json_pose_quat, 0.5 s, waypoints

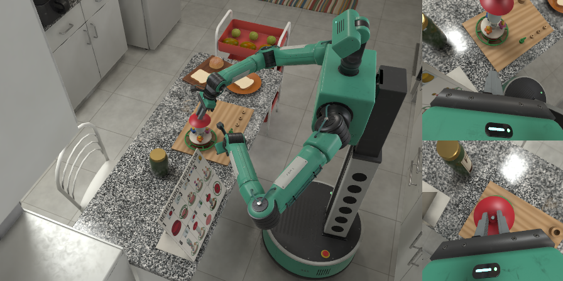R 678 0 199, 36 24 -90, 57 -82 0, 21. L 510 181 201, 34 -44 -83, -78 -62 1, 0. Base. Camera 212 1365 1647, 19 -63 -75, -96 -27 -1
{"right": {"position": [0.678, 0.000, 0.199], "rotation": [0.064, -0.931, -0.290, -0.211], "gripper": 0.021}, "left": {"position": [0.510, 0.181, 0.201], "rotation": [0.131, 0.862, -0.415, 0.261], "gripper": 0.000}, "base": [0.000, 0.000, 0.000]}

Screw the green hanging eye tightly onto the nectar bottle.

{"right": {"position": [0.678, -0.001, 0.200], "gripper": 0.040}, "left": {"position": [0.510, 0.181, 0.200]}}
